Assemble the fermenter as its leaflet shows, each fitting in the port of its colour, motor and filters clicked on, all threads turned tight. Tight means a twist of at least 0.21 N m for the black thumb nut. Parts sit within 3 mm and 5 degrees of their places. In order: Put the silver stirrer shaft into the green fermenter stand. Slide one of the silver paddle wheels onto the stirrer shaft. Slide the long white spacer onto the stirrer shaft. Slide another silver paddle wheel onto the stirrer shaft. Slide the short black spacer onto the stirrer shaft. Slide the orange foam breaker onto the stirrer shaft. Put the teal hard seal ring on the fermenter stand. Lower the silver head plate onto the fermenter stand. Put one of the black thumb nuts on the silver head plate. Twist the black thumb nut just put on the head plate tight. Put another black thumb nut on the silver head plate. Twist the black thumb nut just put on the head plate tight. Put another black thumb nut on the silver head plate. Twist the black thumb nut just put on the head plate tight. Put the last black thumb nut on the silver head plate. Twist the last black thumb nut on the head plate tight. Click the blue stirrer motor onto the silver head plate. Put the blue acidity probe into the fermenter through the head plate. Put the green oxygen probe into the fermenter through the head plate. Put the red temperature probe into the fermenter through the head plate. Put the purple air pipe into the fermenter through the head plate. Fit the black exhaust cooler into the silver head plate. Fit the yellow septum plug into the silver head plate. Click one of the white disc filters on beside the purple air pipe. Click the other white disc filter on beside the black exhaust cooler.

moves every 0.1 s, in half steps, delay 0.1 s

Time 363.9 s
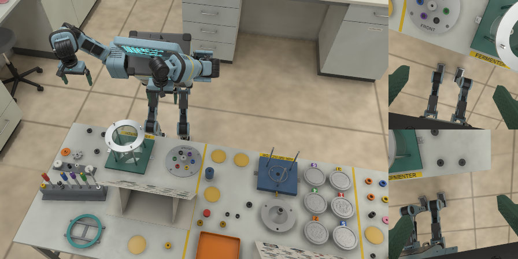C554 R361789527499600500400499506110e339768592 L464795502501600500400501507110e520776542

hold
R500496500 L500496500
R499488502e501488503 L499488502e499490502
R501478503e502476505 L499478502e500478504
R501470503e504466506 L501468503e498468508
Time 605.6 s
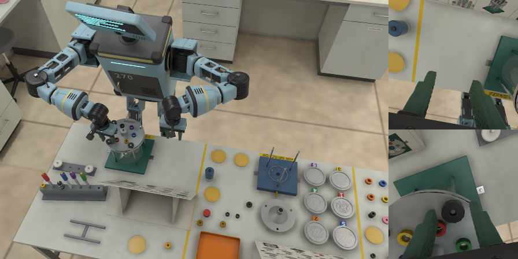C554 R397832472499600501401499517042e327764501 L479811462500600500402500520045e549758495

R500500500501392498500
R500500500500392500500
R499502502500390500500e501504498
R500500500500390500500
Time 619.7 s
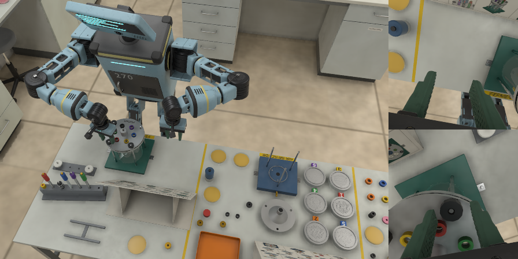C554 R396830472500600501407500536044e326766502 L479811461500600500402500520045e549757495

R425464522501492498500
R409468528500492500500
R407468529500492500500
R408470530500492500500e428488568
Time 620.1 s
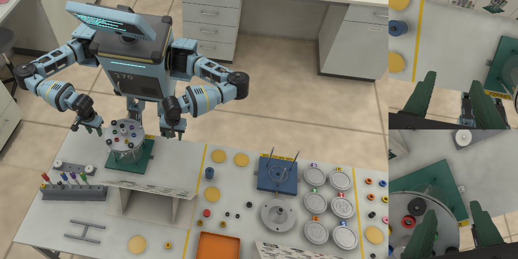C554 R377821478501600500405500530044e309762515 L479811462500600500402500520045e549757495

R409472528500492500500e435486571
R408472527501492503500
R408470527501492503500
R412472527500492500500
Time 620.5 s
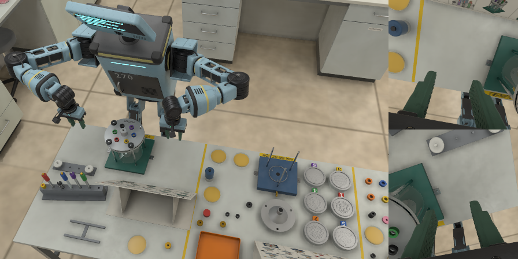C554 R357815484500600500403500524044e296761531 L479811462500600500402500520045e549758495

R420474524500494500500
R435480520502496501500
R456486514502496501500
R477494507
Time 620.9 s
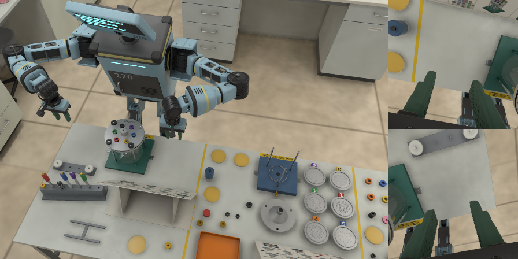C554 R343810489501600501402501520044e289762544 L479811462500600500402500520045e549758495

hold
hold
hold
B500502497
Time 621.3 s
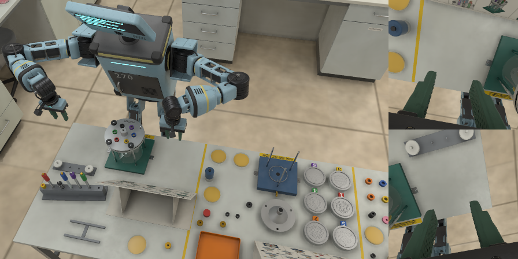C554 R342810489500600501402500520044e289762544 L479811462500600500402500520045e549758495

B498508487
B497516474
B495523462
B495528454
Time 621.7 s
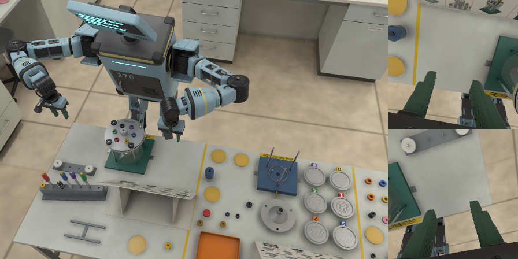C554 R342810494501600501403500525044e291762550 L477811459500600500403501525045e549758490

B494530450
B495530451
B495526457
B496520466
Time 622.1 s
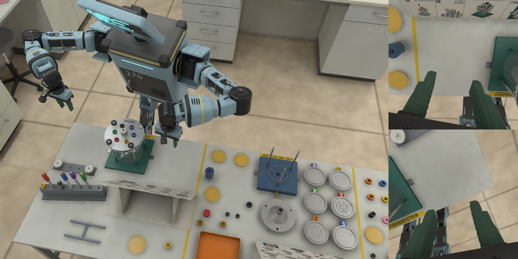C554 R346810508500600501409500540044e305762574 L473811452500600500409500541045e549758469

B498512479
B499505492
hold
hold
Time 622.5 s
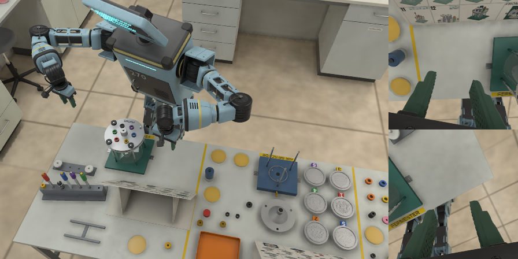C554 R347810511500600501410500544044e309762578 L472811450500600500410500544045e548758464

hold
hold
hold
hold
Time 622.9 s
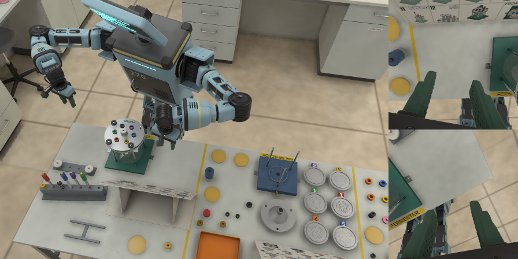C554 R346810511501600501410500544044e309762578 L472811450500600500410500544045e548758465

L503502499500498500503
L521514492500494500500
L543530483500488500500
L565544475500480500500
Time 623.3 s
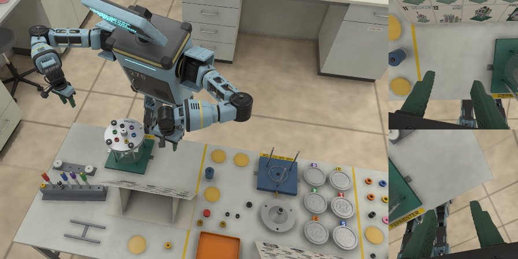C554 R346810511501600501410500544044e309762578 L477814448500600500408500540048e552760467

L576550470500476500500
L582554468500476500500
L582556468500476500500
L580556467500474500500
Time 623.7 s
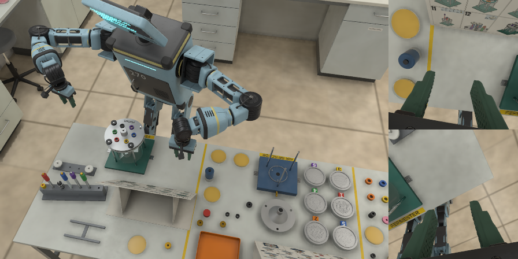C554 R346810511501600501410500544044e309762578 L494825442500600500403500523048e563768475

L583554466500474500500
L582554468500474500500
L582554468498474499500
L582556468498476499500
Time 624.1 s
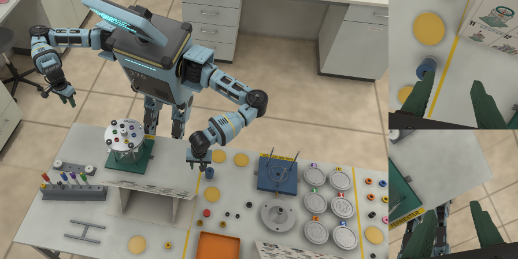C554 R346810511501600501410500544044e309762578 L509836435500600500400500505048e569772482

L582554468500476500500
L582554468500474500500
L580554467500474500500
L580554467498476499500
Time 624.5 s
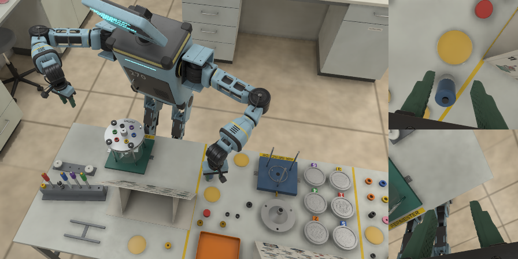C554 R346810511501600501410500544044e309762578 L527848428500600500401500486048e573774487

L580554467498476499500
L582556468500474500500
L582554468500474500500
L581554465498476499500e487502481
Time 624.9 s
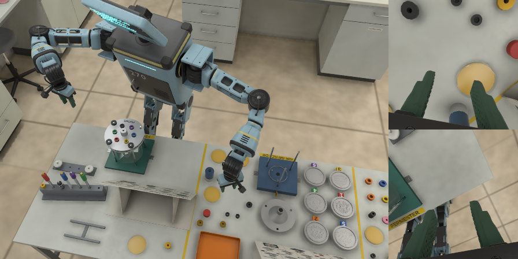C554 R346810511501600501410500544044e309762578 L545860421500600501405500467048e573776487

L581554465498476499500
L578550466498476499500
L575550473500476500500
L558538476498482499500
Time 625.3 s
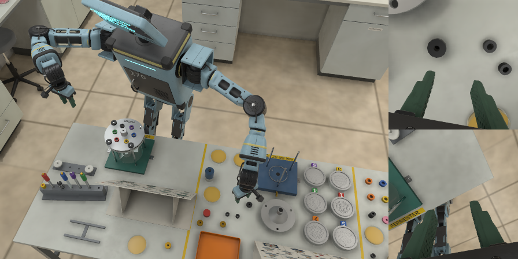C554 R346810511500600501410500544044e309762578 L564873413500600501414500449048e567779479

L539528483498488499500
L520514492
L506504496500498500500
hold
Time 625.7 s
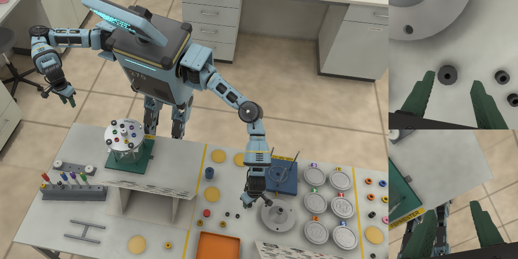C554 R346810511501600501410500544044e309762578 L570877411500600500417500444048e564781477

hold
L501504503500506500500
L502508505500514500500
L504512506500522500500
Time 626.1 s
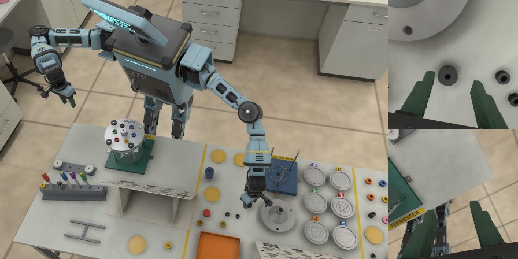C554 R346810511501600501410500544044e309762578 L570878411500600500416500446048e564782476

L504516506500526500500
L503518508500524500500
L502520505498520499500
L501524503498512499500
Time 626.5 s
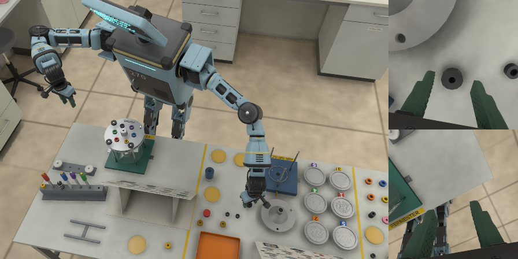C554 R346810511501600501410500544044e309762578 L571881413500600500407500462048e564783477

L500524500500506500500
L502516501
L500506500
hold
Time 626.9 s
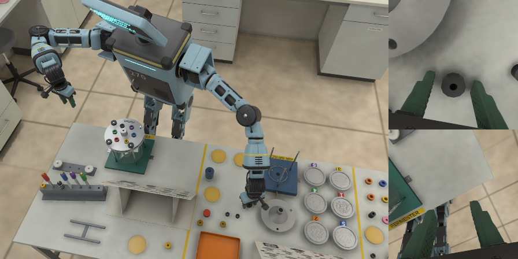C554 R346810511501600501410500544044e309762578 L571885413500600500406500466048e563785475

L500500500500500500460
L500500500500500500460
L500500500500500500460
L500500500500500500466
hold
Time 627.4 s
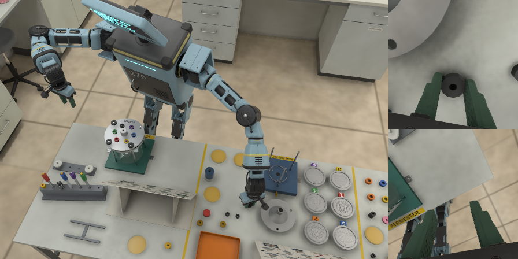C554 R346810511501600501410500544044e309762578 L571885413500600500406500467028e562785475

hold
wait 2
L491472505500496500500
L478446514500492500500
L452444531500482500500
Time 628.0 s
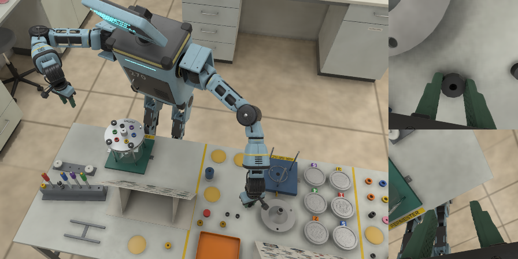C554 R346810511501600501410500544044e309762578 L570881414500600500406500465028e566782479

L427454547502472501500
L414460555502468501500
L410460555502466501500
L410460555502466501500
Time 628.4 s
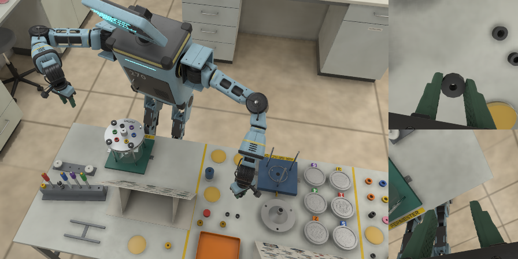C554 R346810511501600501410500544044e309762578 L556872422500600500414500449028e573778487

L412460555502468501500
L412460555502468501500
L412462555502466501500
L410464555502466501500
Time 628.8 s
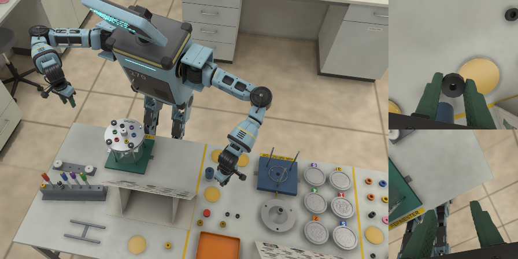C554 R346810511501600501410500544044e309762578 L534862436501600500431500427028e577776493

L410464555502466501500
L410466555502466501500
L410468555500466500500
L410468555500466500500e478492463
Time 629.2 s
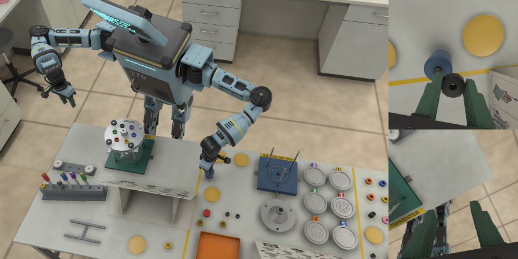C554 R346810511500600501410500544044e309762578 L515854448500600500452500412028e575776489

L409466556502466501500e469486454
L410466555502466501500
L410468555502466501500
L410466555500466500500
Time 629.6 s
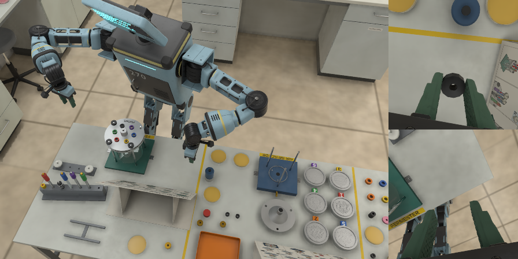C554 R346810511501600501410500544044e309762578 L498848458500600500473500404028e569774481

L410466555500466500500e432480433
L410468555502466501500e419476433
L410466555502466501500e411476436
L409464556499466502500e396474440
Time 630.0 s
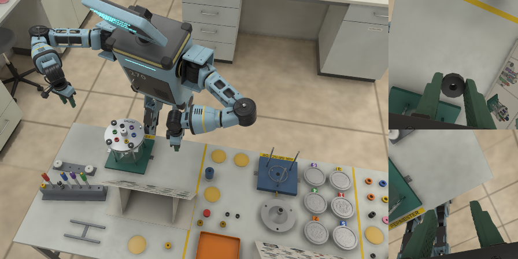C554 R346810511500600501410500544044e309762578 L475839472500600500501500400028e548768463

L409468556499466502500e388476447
L410466555502466501500e381474457
L410468555502466501500e379474467
L410476555500466500500e374480476
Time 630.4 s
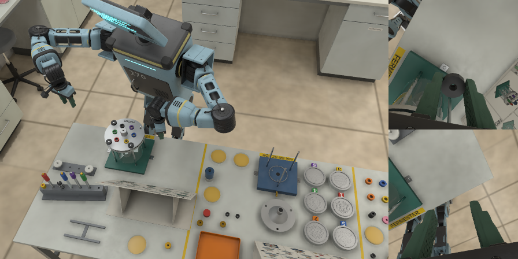C554 R346810511500600501410500544044e309762578 L458832483500600500523500403028e529764455

L413482554499468502500e378484486
L428494545502474501500e402492496
L450502531502480501500
L475502515
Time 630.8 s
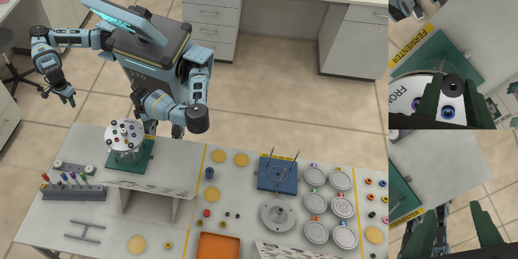C554 R346810512501600501410500544044e309762578 L439829495501600500546500411028e500760452

L493504506
hold
hold
L489508495
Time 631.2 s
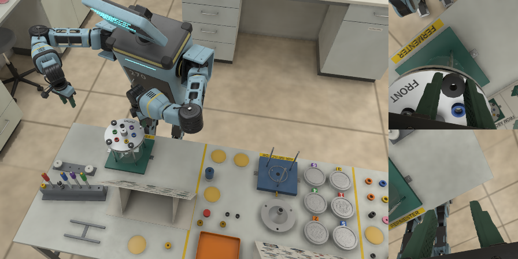C554 R346810511500600501410500544044e309762578 L437829496500600500549500413028e499761452

L482516491498498499500
L486520493
L493520497
L498518499
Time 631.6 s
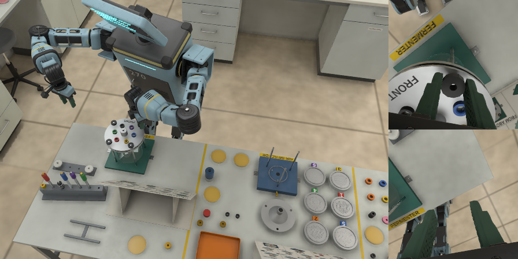C554 R346810511501600501410500544044e309762578 L434833495501600500549499413028e496763452

L500514500
hold
hold
L501502498498546499500
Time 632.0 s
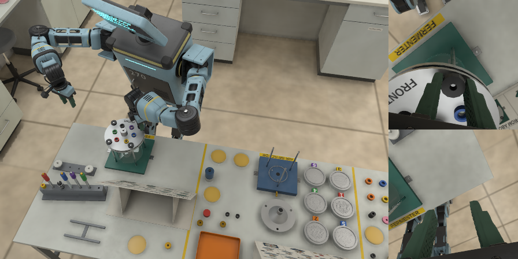C554 R346810511501600501410500544044e309762578 L434835495500600500549500413028e496764452

L501502498498592499500e498496499
L501502498500610500500
L501502498499610497500
L501502498499610497500e497496501
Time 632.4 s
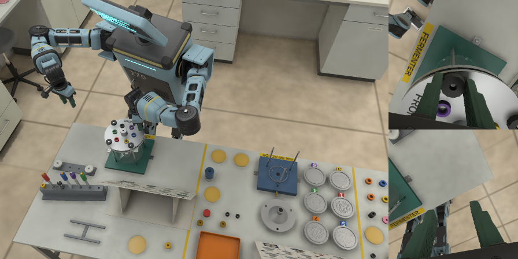C554 R346810512501600501410500544044e309762578 L434835495500600500498500400028e496764452

L501502498501612498500
L501502498501612498500
L501502498501610498500e497496501
L500502500499608497500
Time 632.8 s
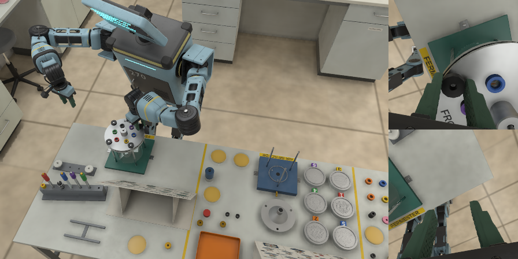C554 R346810512501600501410500544044e309762578 L434835495500600500424500435028e496764452

L500502500499610497500
L500500500501610498500
L500500500501608498500e497496501
L500500500499608497500
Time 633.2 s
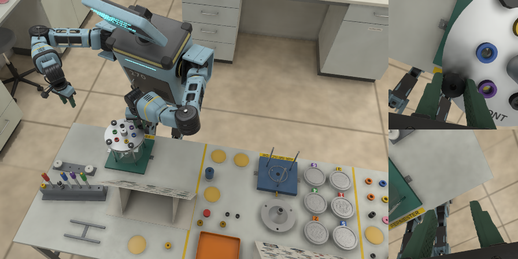C554 R346810511501600501410500544044e309762578 L434835495500600499402500521028e495763452

L500500500500608496500
L500500500500610496500e495498502
L500500500500610496500
L500500500500608496500
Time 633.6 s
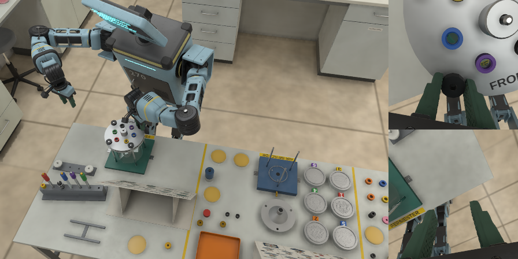C554 R346810511501600501410500544044e309762578 L433835495500600500440500580028e495763452

L500500500499610497500e496496500
L502500501499610497500
L502500501499602497500
L502500501498564499500e501496498
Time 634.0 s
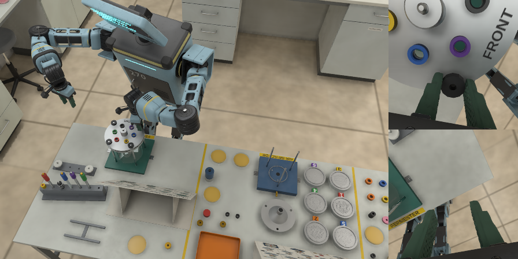C554 R346810511501600501410500544044e309762578 L433835495501600499528500596028e495763452

L500500500500522500500
hold
hold
L502496501500500500514
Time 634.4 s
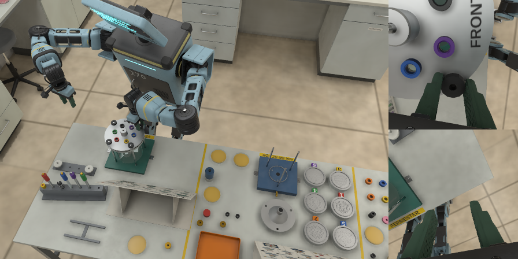C554 R346810511501600501410500544044e309762578 L433835495501600499546501589028e495763452

L503492499500492500500
L503492499500454500500
L500498500499414502500e502496501
L500502500499394502500
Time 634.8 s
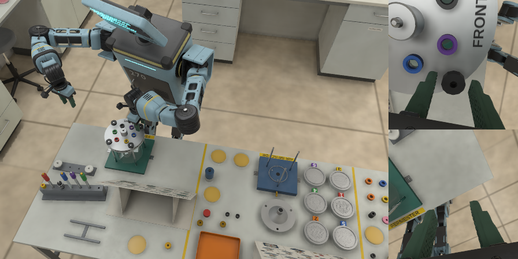C554 R346810511500600501410500544044e309762578 L434834495501600499532501595042e495763452

L500500500499390502500
L500500500502392501500e500498500
L500500500500390500500
L500500500499392502500
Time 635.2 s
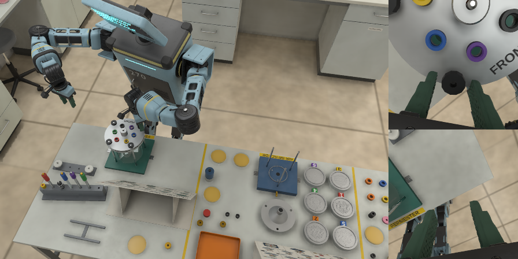C554 R346810511501600501410500544044e309762578 L434834495501600499454501589042e495762452

L500500500499392502500
L500500500499390502500e500498500
L500500500499390502500
L500500500499390502500
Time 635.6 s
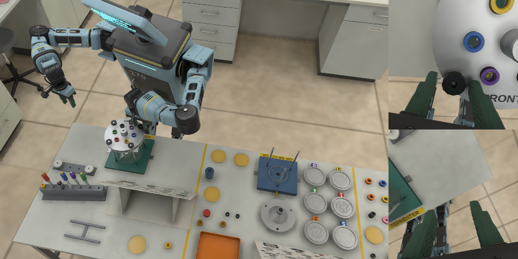C554 R346810511501600501410500544044e309762578 L434834495501600499401501516042e495762452

L500500500500392500500e500498500
L500500500502392501500
L500500500499392502500
L500500500499392502500e500496500
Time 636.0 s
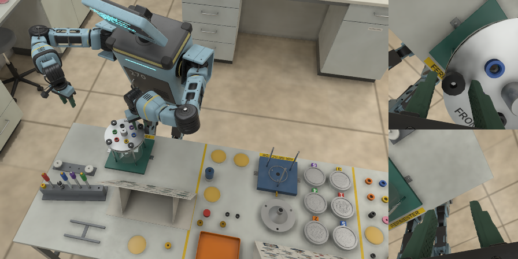C554 R346810511501600501410500544044e309762578 L434834495501600500421500439042e495763452

L500500500499390502500
L500500500499390502500
L500500500499390502500
L500500500500392500500e500496500
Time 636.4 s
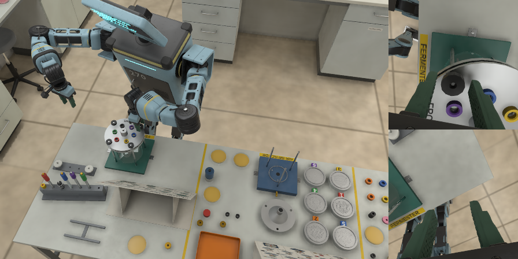C554 R346810511501600501410500544044e309762578 L434834495500600499481499402042e495762452

L500500500500392500500
L500500500499390502500
L500500500499390502500e500498500
L500500500500392500500
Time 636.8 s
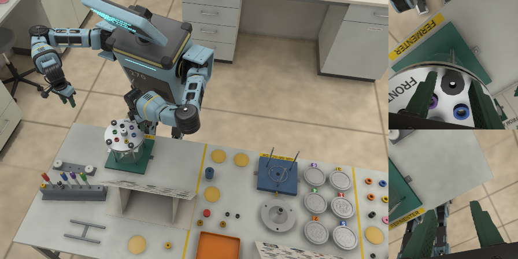C554 R346810511501600501410500544044e309762578 L434834495500600499567499426042e495762452

L500500500500392500500
L500500500499392502500
L500500500499392502500e499496502
L500502500500390500500
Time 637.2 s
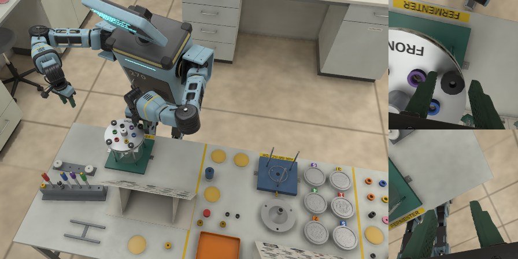C554 R346810511501600501410500544044e309762578 L434834495500600499600500498042e495762452

L500502500500398500500
L500504500500438500500
L500506500500478500500
hold
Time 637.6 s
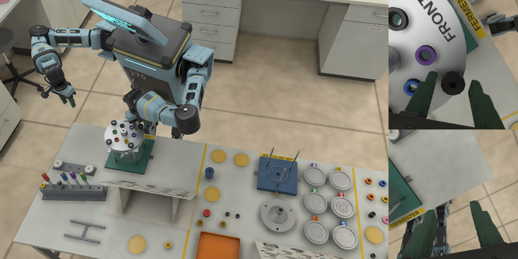C554 R346810511501600501410500544044e309762578 L434834495501600499585500553042e495762452

hold
L500500500500500500477
hold
hold
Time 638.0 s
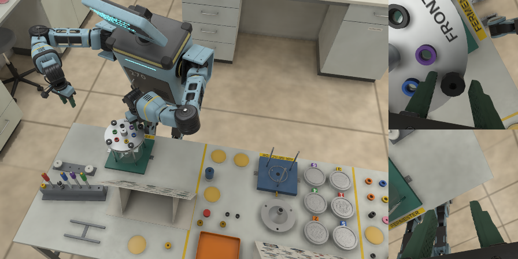C554 R346810511501600501410500544044e309762578 L434835495501600500584500555037e495763452

hold
L500500500500508500500
L500500500500546500500e497494501
L500500500500586500500
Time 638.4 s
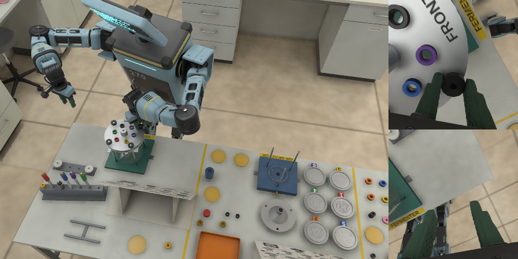C554 R346810511501600501410500544044e309762578 L434835495501600499587500549028e495762452

L500500500500604500500
L502500501501608498500e499498502
L502500501501610498500
L502500501501610498500
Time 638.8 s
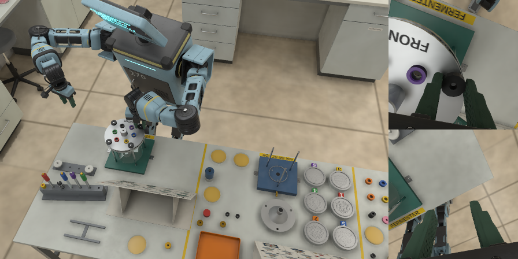C554 R346810511501600501410500544044e309762578 L434835495500600499599500483028e495762452

L502500501499608497500e498496499
L502500501499608497500
L502500501499608497500
L502500501499610497500e497496501
